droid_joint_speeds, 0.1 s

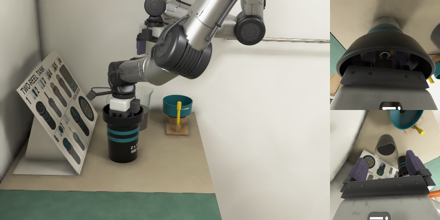R joints -11 9 4 115 10 -103 124, 331 -299 266, 3 1 -100, -83 55 -2, 94. L joints 26 1 -69 59 26 -69 44, 385 -29 107, 0 0 -100, -23 -97 0, 39. Torso joints 774. Base. Camera 195 1024 637, 6 -91 -40, -100 -8 4

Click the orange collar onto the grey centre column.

[0.00, 0.00, 0.00, 0.00, 0.00, 0.00, 0.00, 0.00, 0.00, 0.08, 0.02, 0.24, 0.00, -0.17, 0.06, 0.69, 0.001, 0.000, 0.000, 0.00]
